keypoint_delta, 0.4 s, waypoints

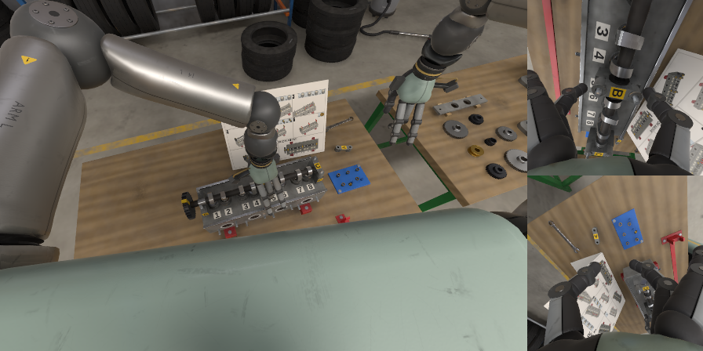R 379 469 428, 0 100 -1, -4 -1 -100, 42, tips 0 -31 145, 23 103 129, 0 29 147, -23 102 129. L -7 599 268, 0 100 0, -45 0 89, 83, tips 0 52 145, 23 -102 129, 0 -49 146, -23 -102 129. Base. Camera 783, 0 90 44, 100 0 0

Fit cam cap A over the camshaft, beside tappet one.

R500500500500500505500500496t500499500i500500500m500500500r500500500 L499442500499500504503500496t500500500i500501500m500500500r500500501 B500500500
